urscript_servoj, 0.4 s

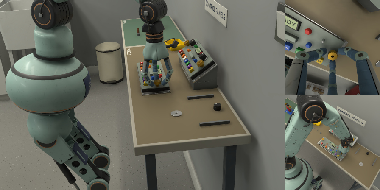R joints 30 25 121 7 28 53, 343 -210 41, 0 0 -100, 1 -100 0, 32, tips 0 -24 147, 21 12 147, -21 12 146. Torso joints 289. Base. Camera 231 -1361 542, 4 90 -43, 99 -8 -7
servoj([0.5280, 0.4282, 2.1175, 0.1220, 0.4909, 0.9252])
rq_move(198)
set_thumb([0.000, -0.024, 0.147])
set_index([0.021, 0.012, 0.147])
set_middle([-0.021, 0.012, 0.146])
set_torso([0.289])
set_base([0.000, 0.000, 0.0000])

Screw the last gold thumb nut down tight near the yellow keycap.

servoj([0.5293, 0.4271, 2.1197, 0.1290, 0.4876, 0.0119])
rq_move(197)
set_middle([-0.021, 0.013, 0.146])
